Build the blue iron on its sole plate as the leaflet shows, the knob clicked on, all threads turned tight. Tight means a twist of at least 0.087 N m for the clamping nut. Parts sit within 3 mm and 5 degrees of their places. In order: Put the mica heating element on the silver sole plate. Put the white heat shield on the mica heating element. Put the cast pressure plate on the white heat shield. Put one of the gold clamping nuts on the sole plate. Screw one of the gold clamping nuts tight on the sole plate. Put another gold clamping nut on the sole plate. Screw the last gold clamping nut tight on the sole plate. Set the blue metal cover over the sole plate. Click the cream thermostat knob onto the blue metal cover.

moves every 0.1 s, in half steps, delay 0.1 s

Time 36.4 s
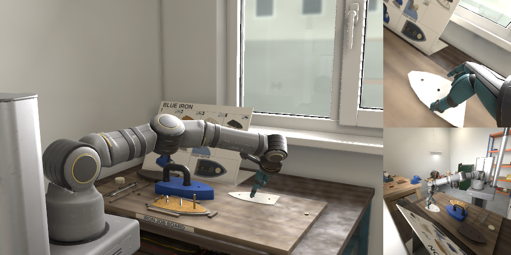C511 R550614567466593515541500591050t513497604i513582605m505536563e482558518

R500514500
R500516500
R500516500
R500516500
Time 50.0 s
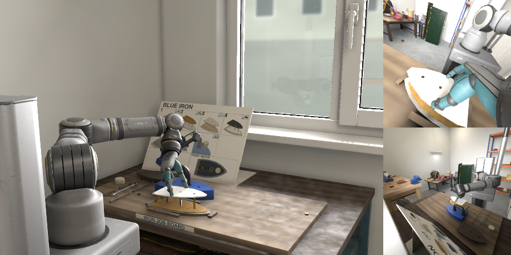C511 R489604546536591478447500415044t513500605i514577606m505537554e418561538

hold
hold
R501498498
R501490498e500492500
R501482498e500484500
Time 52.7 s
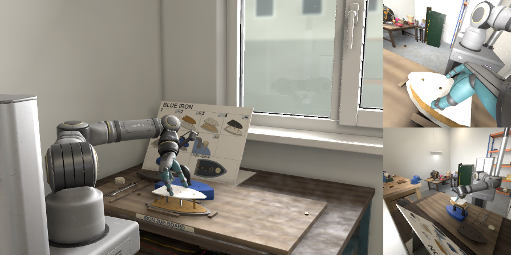C511 R489604546543586474447501415044t513500605i514577606m505537554e416563538

hold
R503506499e502510501
R503522499e502526501
R503540499e502542501
R500550500e500552500
R500550500e500550500
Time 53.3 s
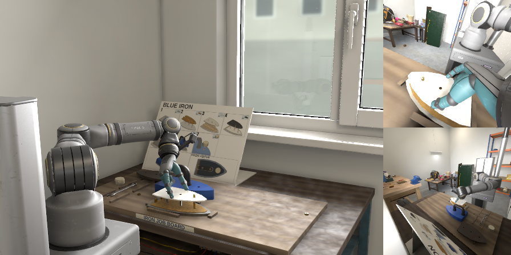C511 R489608546543587474447501415044t513500605i514577606m505537554e416568538

R500536500e498540499
Re500520500
hold
hold
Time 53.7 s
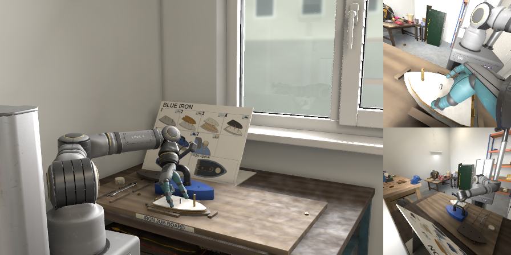C511 R489613546543587474447501415044t513500605i514577606m505537554e416573538

hold
hold
Rt502532497i502469496m500501499
Rt501522500i500479500m500500502
Rt500504501i499497501m500499506
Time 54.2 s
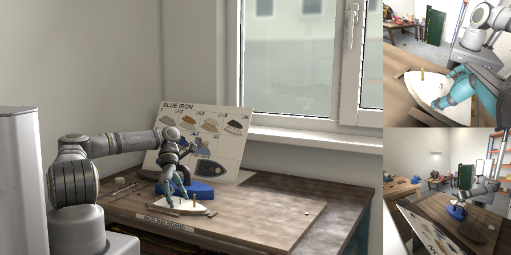C511 R489614546543587474447501415044t513500605i514577606m505538554e416573538

Rt500493499i499508499m500500506
Rt500491499i499510498m500500505
Rm500500504
Ri500504499
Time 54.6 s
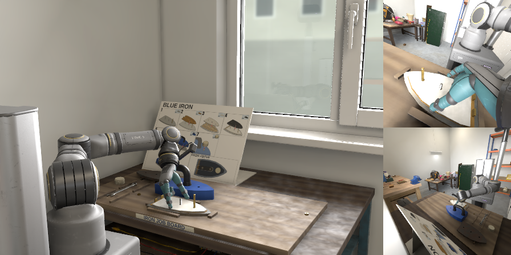C511 R489614546543587474447501415056t512493604i513586605m505537561e416573538

hold
hold
Ri500499500
Rt500501500
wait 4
R503488499e500490500
R503472499e500474500
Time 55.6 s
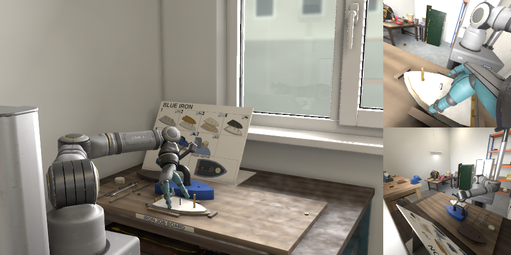C511 R489613546543587474447501415056t513493604i513586605m505537562e416573538

R503452499e500454500
R501440498e500442500
R500436500e500440500
R500442500e500444500
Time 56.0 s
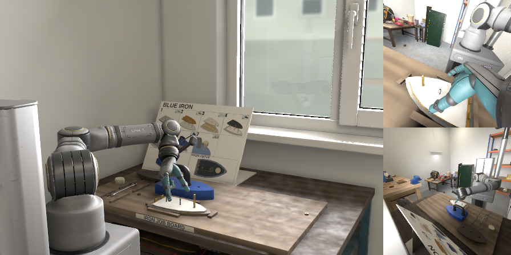C511 R489605546543587474447501415056t513493604i513586605m505537562e416565538

R502460501e500458500
hold
R503492499
hold
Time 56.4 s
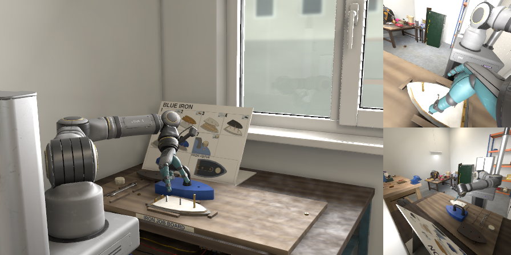C511 R489601546543586474447501415056t513493604i513586605m505537562e416560538

hold
R498482504500492500500t500501501i500498501
R496468509500482500500t500502501
R493458521499464502500
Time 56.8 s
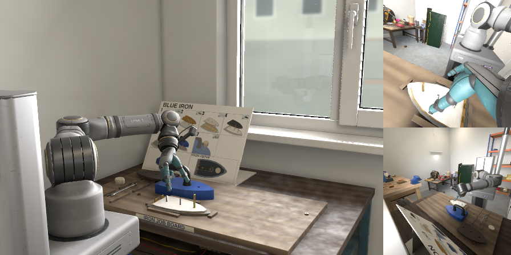C511 R488599547544586475449501414055t512493604i513585605m505537562e415559538

R489458530499446502500t500502500i500498500
R487462542500428504500i500499500
R483464551500416504500
R482470558498410504500
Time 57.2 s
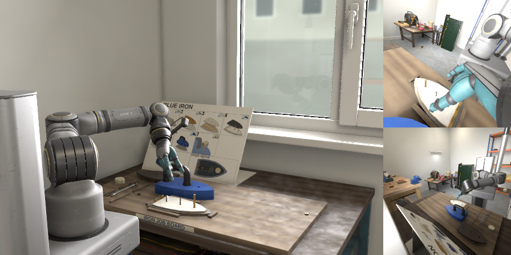C511 R487593553548587490479500402052t513496605i513583605m505537562e407556535

R481474561498406504500e427484458
R482478564498406504500e430488455
R481482566498406504500e435484453
R480486568499406502500
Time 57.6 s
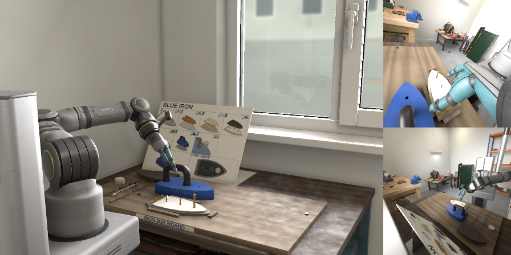C511 R484590563545588513528500404052t513495604i513583605m505537562e396553528

R482490568497406501500
R481492570497406501500
R483494571497406501500
R483498571497406501500
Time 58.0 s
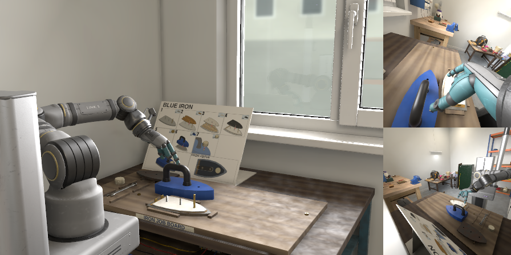C511 R480588574533589531570499429052t512495604i513583605m505537562e390548521

R483500571497406501500
R484504574497406501500
R483504575497406501500
R486508574497406501500
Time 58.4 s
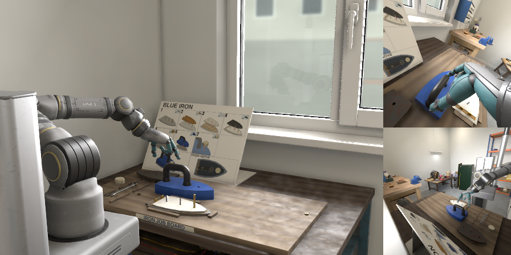C511 R477589586513590541596499470052t512495604i513583605m505537562e390538517

R485512576498406499500
R486516574496406498500
R483518575498404499500
R483520577498404499500
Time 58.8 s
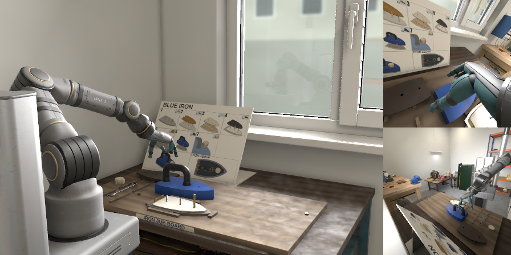C511 R474593597493592539598499519052t512495604i513583605m505537562e404521517

R482518579500404500500e692424499
R483516577503408499500e691458500
R485516576503412497500e680488505
R487522571503416497500
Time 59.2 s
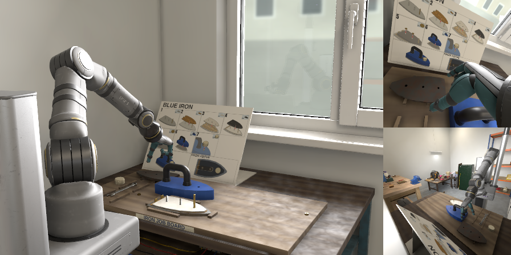C511 R470598608476592530578500563052t512495604i513583605m505537562e431513518

R489532567504420500500
R493546553504438502500
R496556540504460502500
R499548523
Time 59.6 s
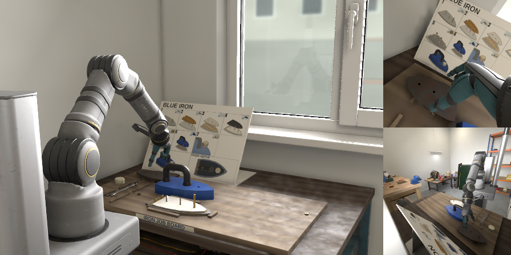C511 R468604616468593520551499586052t512495604i513583605m505537562e450519521

hold
R500514504
hold
hold
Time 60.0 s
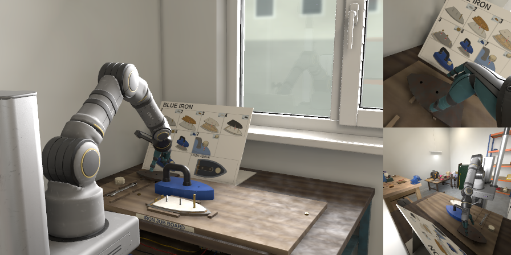C511 R468608618467592520548498588052t512495604i513583605m505537562e453522523

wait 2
R501502498
R501508498
R501512498497502501500
R502514496
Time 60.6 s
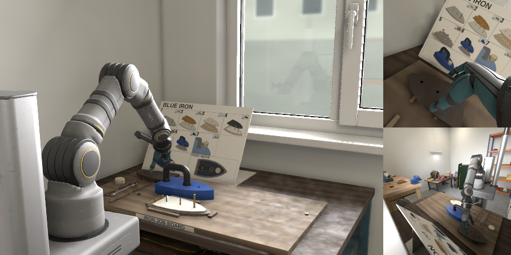C511 R467609618467592520548498588052t512495604i513583605m505537562e454523523

R503514497
R502514496
R501514498498502499500
R501514498
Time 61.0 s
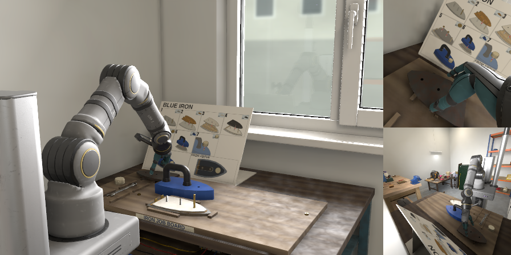C511 R468611617467592519549499587052t512495604i513583605m505537562e454523524

R501514498
R501514498
R503514499
R503514499
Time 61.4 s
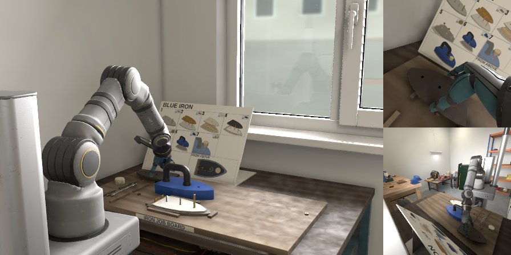C511 R468614617468593519549500587052t513495604i513583605m505537562e454524524

R503514499
R500498500
hold
Rt498502500
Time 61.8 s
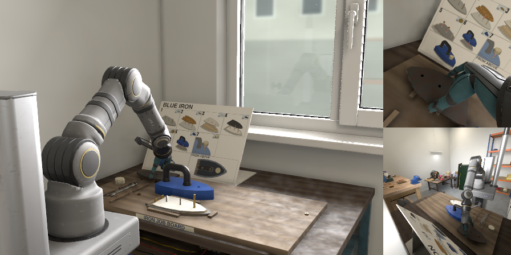C511 R468614617468593519549500587054t514494604i513584605m505537562e454525524

Ri499498500
Rt498502500
hold
Rt499502501
R500502500t499502501i500498501
hold
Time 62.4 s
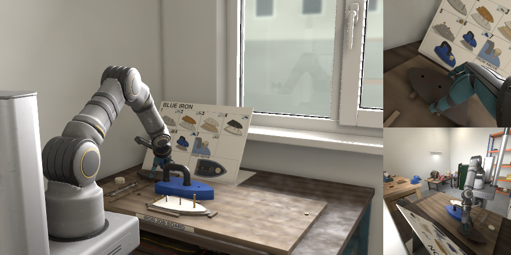C511 R468614617468593519549500587053t512495604i512583605m505537562e454524524

hold
R500504500t499502500
hold
Rt500505501i500495501
Rt501512502i501488502m500500498
Rt501516502i501484502m500500497
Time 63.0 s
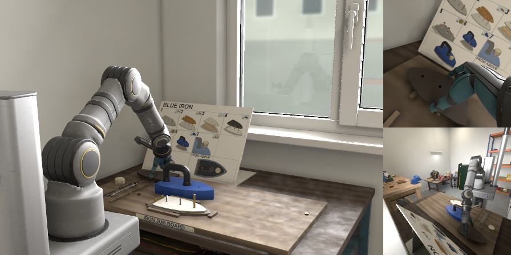C511 R468614617468593519549499587051t513496605i512582606m505537562e454524524

Rt500514501i500487501
Rt499508501i500493501m500500497
Rt499505500i500495500
Rt499502500i500498500m500500497
Rt499500500i500499500
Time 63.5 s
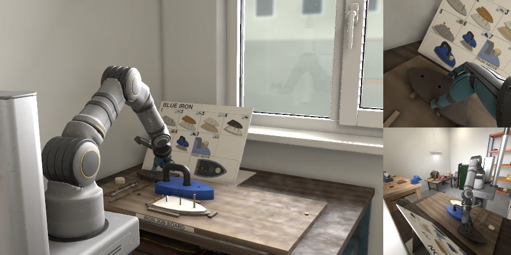C511 R468613617468593519549499587044t514501605i513578606m505537557e454524524

Rt499499500i500501500m500500498
Rt499509501i500491501m500500499
R500504500t500525499i501475499
Rt501541493i502460493
Rt502544492i503457492m500500499
R500502500t501544492m500501498
hold
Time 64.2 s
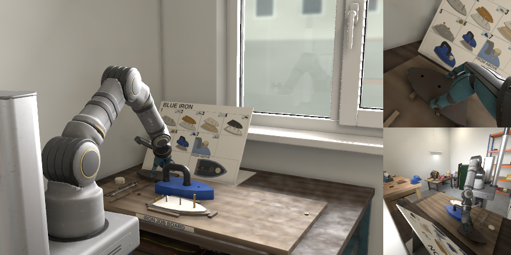C511 R468614617468593519550500587043t515501606i516577607m506537555e454524524

hold
Ri499457491m500500499
R499504502
R500504500
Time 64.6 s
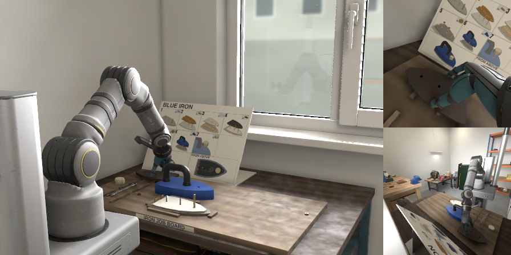C511 R467613618467593519549500587044t513501606i512577606m506538553e454524524

hold
R505504498
hold
hold
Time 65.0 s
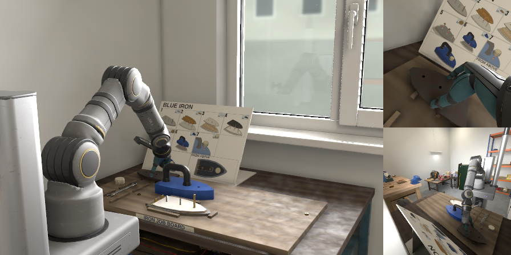C511 R467613618468593520549499587044t514501606i510577606m506538553e455524524

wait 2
R501502498
hold
R501500498
hold
R501498498
hold
R501496498
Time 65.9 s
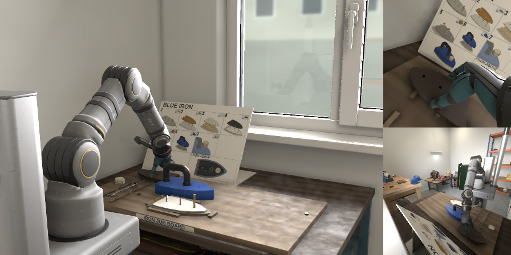C511 R468613617468593519549499587044t514501606i510577606m506538553e455524524

R500494500
hold
R500492500
hold
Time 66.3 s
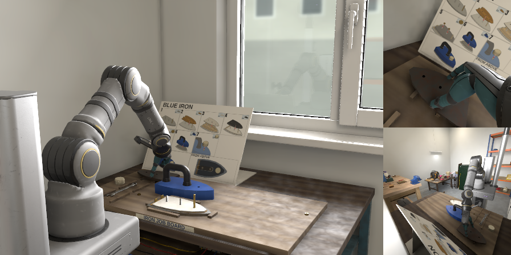C511 R467613618468593519549500587044t514501606i510577606m506538553e454524524

R503490499
hold
R503490499
hold
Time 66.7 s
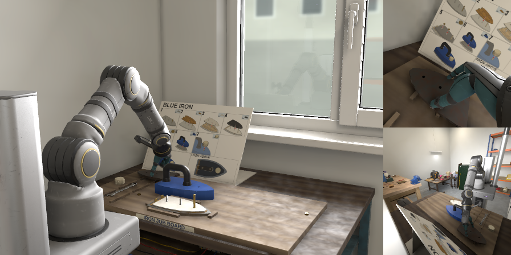C511 R468613618468593519549500587044t514501606i510577606m506538553e454524524

hold
hold
hold
R502486496
R502476496
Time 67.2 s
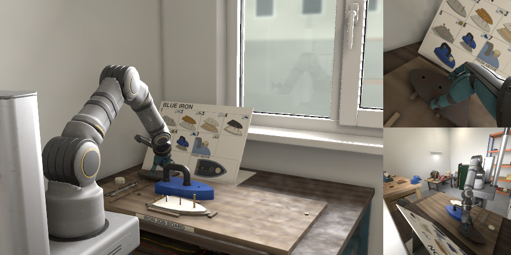C511 R468612618468593519549500587044t514501606i510577606m506538553e453524524

R502462496500502500500
R502450496500506500500
R502436494500514500500
R500430494500524500500
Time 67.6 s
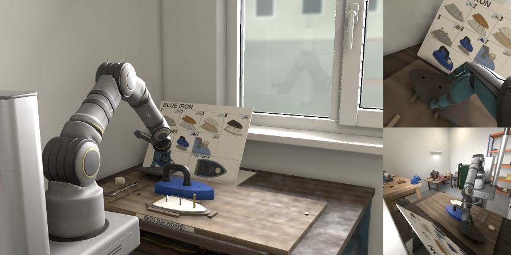C511 R468606617468593519551500586044t514501606i510577606m506538553e449520523

R500430494500534500500
R501434492500540500500
R499440491500542500500
R502444490500544500500
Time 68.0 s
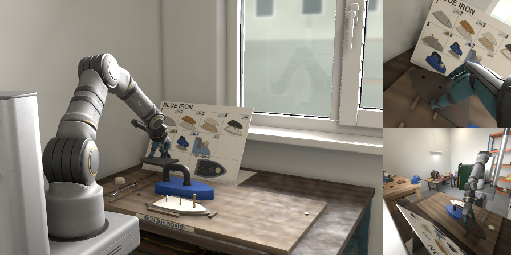C511 R468597616472593525566500575044t514501606i510577606m506538553e437516521

R502448490500544500500
R502452490500546500500
R502456490501546498500
R501460487501546498500
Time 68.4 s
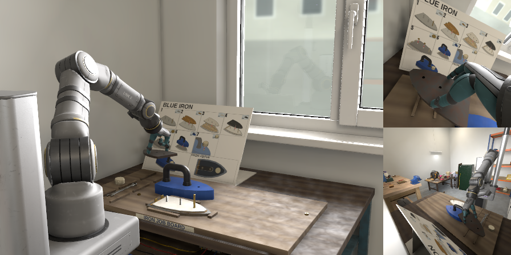C511 R468591615478593530582501557044t514501606i510577606m506538553e423517521

R501462487501546498500
R502464486501546498500
R503468484501546498500
R503470484501546498500
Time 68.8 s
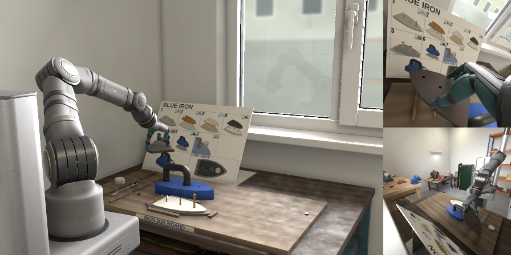C511 R468586613486593534593500536044t514501606i510577606m506538553e411521521

R505474483501546498500
R505476483501544498500
R504476480501544498500
R505478478501544498500
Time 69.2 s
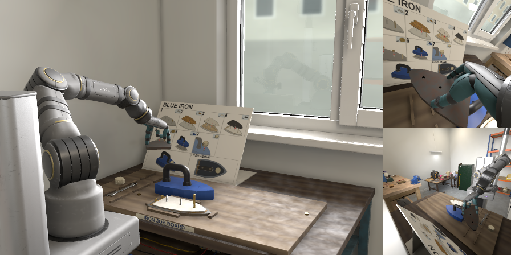C511 R469583611495593537599500513044t514501606i510577606m506538553e404528522

R506480476501546498500
R506482476500546500500
R506484474500546500500e484540513
R506484474500544500500
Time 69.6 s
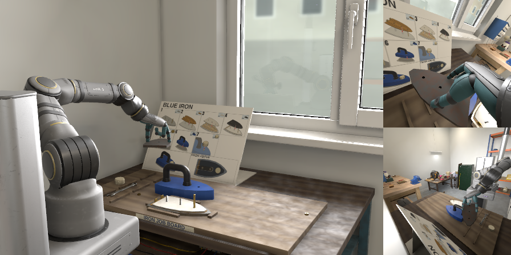C511 R469580608505593537599499489044t514501606i510577606m506538553e401533524

R507486473500544500500
R508486471500544500500
R509488469500544500500
R509488469500544500500
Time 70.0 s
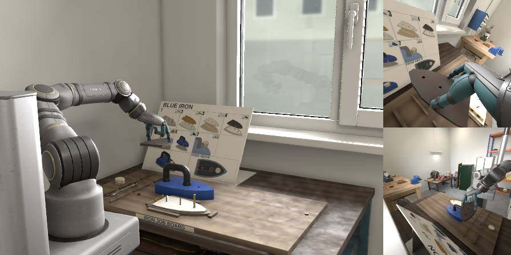C511 R471579604513593535594499467044t514501606i510577606m506538553e400538526

R510488467500546500500
R510490465500546500500
R509492463500544500500
R512492462500544500500
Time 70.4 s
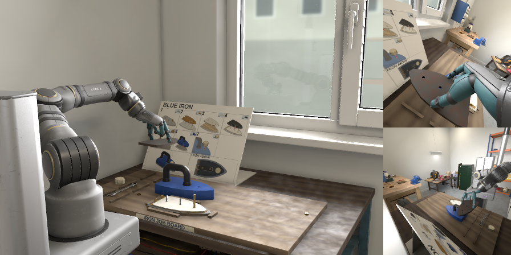C511 R472578599521593531584499445044t514501606i510577606m506538553e401540528

R513494460498544499500
R513494460498546499500
R513496458498546499500
R513496458500544500500
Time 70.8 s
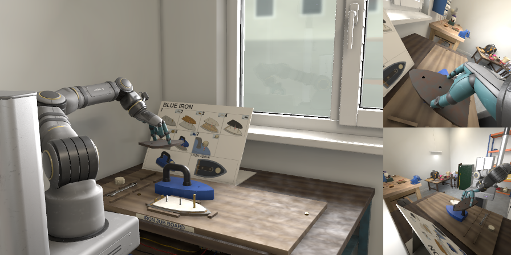C511 R474578593528593524568499427044t514501606i510577606m506538553e404542530

R514498456500544500500
R515498454500544500500
R515498454500544500500
R516500452500546500500
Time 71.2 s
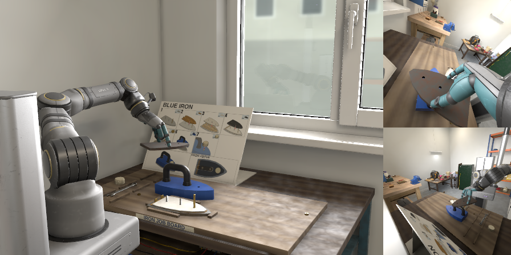C511 R476578586533593517550499413044t514501606i510577606m506538553e407543532

R515502450500546500500
R517502449500546500500
R517504449500544500500
R518504447500544500500e517512511
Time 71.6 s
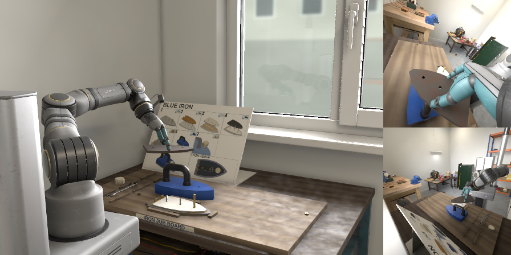C511 R479579578536593509527499404044t514501606i510577606m506538553e410544533

R519506445500544500500e517512511
R519508445500546500500e518512510
R519510445500546500500e521508511
R520512443500546500500e520506509
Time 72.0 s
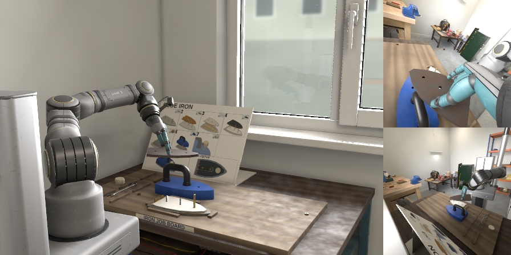C511 R481581570537593501504499400044t514501606i510577606m506538553e412546535

R520514443498544499500e518506508
R520516443498544499500
R520518443500544500500
R520520443500546500500
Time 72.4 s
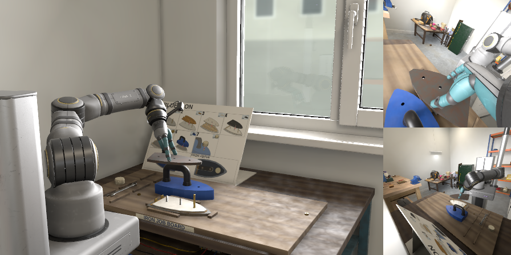C511 R484584561537593491481499402044t514501606i510577606m506538553e415547536

R520524441500546500500
R520528443500544500500
R518534447500540500500
R516538452500536500500
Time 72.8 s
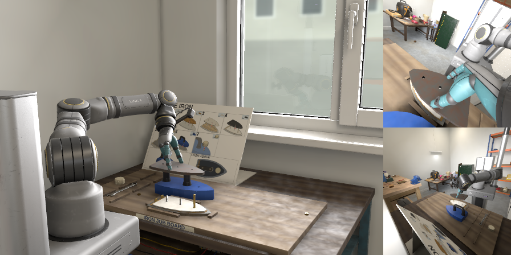C511 R487589553534593483458499409044t514501606i510577606m506538553e419548537

R514542462500526500500
R511542470
R507538479
R504532486
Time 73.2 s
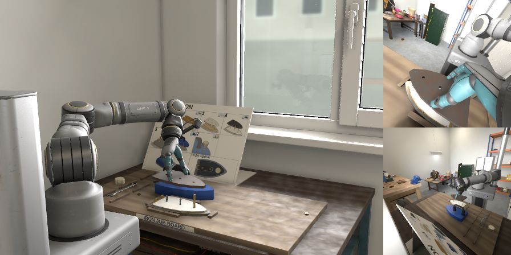C511 R489596547532593479448499414044t514501606i510577606m506538553e420551538

R503520493
hold
R501500498
hold
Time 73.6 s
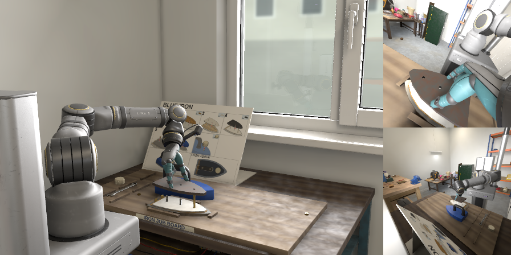C511 R489599547532593479448499414044t514501606i510577606m506538553e420552538

hold
R498500499497498497500
R498504499494494493500
R496508500491492492500
R496508500491490492500
hold
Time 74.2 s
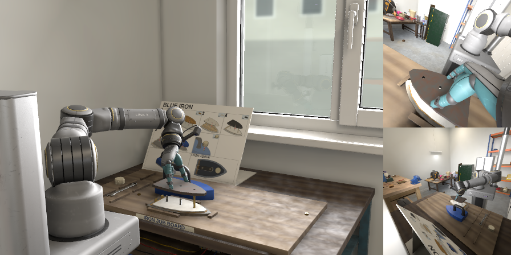C511 R489600546535591478451498413044t514501606i510577606m506538553e418554538

R498500499495496496500
hold
hold
hold
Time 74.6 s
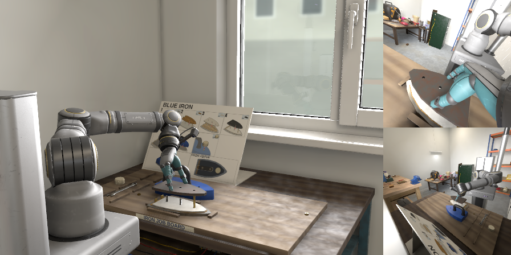C511 R489601546538589476453496412044t514501606i510577606m506538553e417555538

R502496501
hold
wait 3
R500502500e498510499
R500510500e496518498
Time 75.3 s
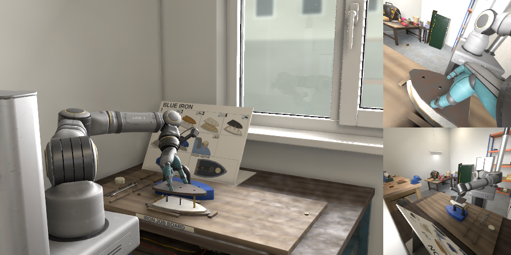C511 R489601547538589476453496412044t514501606i510577606m506538553e417555538

R500514500e496522498
hold
hold
hold
